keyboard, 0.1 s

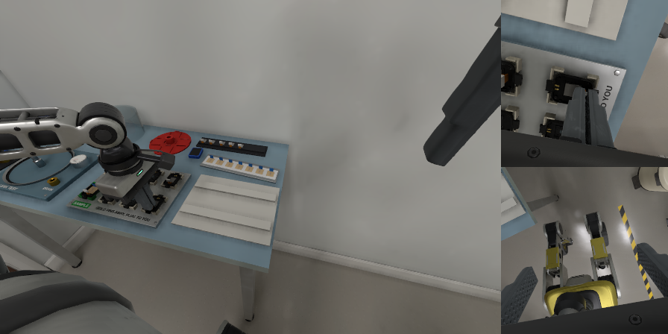R 184 75 81, 0 100 0, 91 0 -42, 110. L -242 371 284, 0 100 1, -24 1 -97, 2. Base. Head 25 42. Camera 408, 0 67 74, 100 0 0

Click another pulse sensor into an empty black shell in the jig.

L> r3 x2
